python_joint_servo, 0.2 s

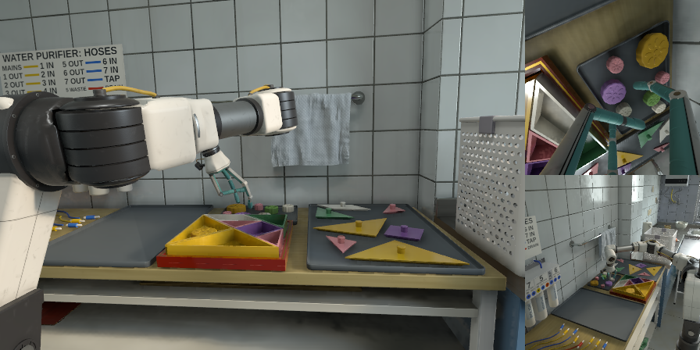R joints 103 35 -98 76 -105 90 -85, 691 -236 56, 22 -31 -93, 54 -76 38, 94, tips 0 53 155, 45 26 200, -47 27 200. Torso joints 303. Base. Camera -361 -464 324, 98 13 -15, 12 -99 -4
arm.servo_j([1.792, 0.611, -1.712, 1.328, -1.829, 1.579, -1.479])
arm.gripper.move(0.094)
arm.move_thumb(0.000, 0.053, 0.155)
arm.move_index(0.045, 0.026, 0.200)
arm.move_middle(-0.047, 0.027, 0.200)
torso.move(0.303)
base.move(0.000, 0.000, 0.000)

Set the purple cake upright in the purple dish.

arm.servo_j([1.782, 0.612, -1.715, 1.331, -1.834, 1.569, -1.473])
arm.gripper.move(0.093)
